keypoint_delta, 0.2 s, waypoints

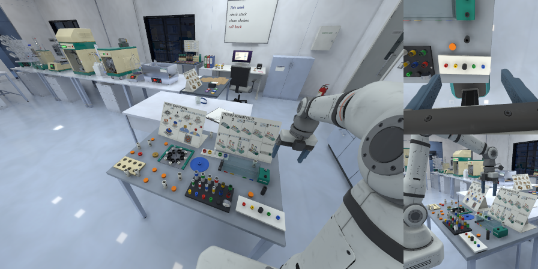R 358 418 397, 0 100 0, 96 0 -28, 91. Base. Camera 746, 0 60 80, 100 0 0

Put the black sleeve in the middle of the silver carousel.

R482536501538500489462500511
